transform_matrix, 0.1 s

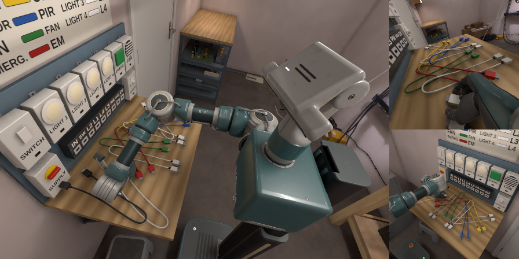R 559 -83 18, 61 -37 -71, -59 -80 -9, 22, tips 14 21 125, 15 72 125, 6 44 74, -10 40 66, -22 39 59. Base. Camera 253 312 738, 3 -71 -71, -97 -19 15
matrix: 0.533 -0.589 0.607 0.559 -0.471 -0.803 -0.366 -0.083 0.703 -0.090 -0.705 0.018; gripper: 0.022; thumb: 0.014 0.021 0.125; index: 0.015 0.072 0.125; middle: 0.006 0.044 0.074; ring: -0.010 0.040 0.066; little: -0.022 0.039 0.059
base: 0.000 0.000 0.000

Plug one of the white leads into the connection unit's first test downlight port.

matrix: 0.539 -0.590 0.601 0.557 -0.468 -0.803 -0.369 -0.082 0.701 -0.082 -0.709 0.018; thumb: 0.014 0.021 0.124; middle: 0.007 0.044 0.073; little: -0.021 0.039 0.060
